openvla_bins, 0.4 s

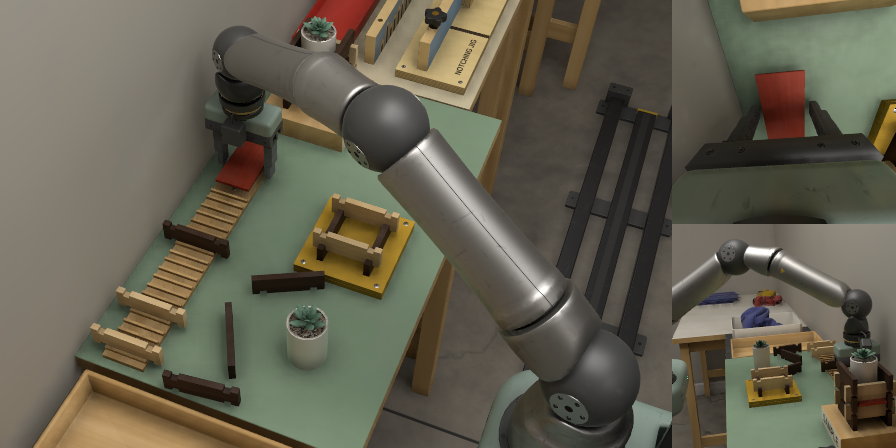R -144 -100 1546, -3 65 76, 93 30 -23, 72. Camera 1135, 2 -65 -76

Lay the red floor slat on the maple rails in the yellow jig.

128 128 128 127 129 127 83
